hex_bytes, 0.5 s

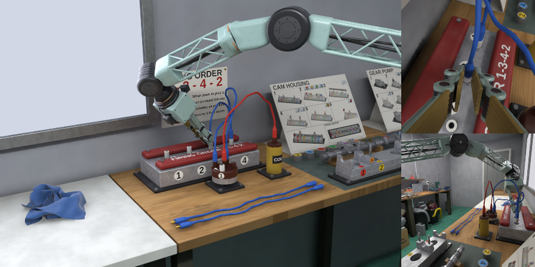R 7 528 1661, 52 74 43, 63 1 -78, 14. Camera 653, -1 29 96, 100 3 0

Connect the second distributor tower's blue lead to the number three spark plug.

8077FE8078027F9800DCB
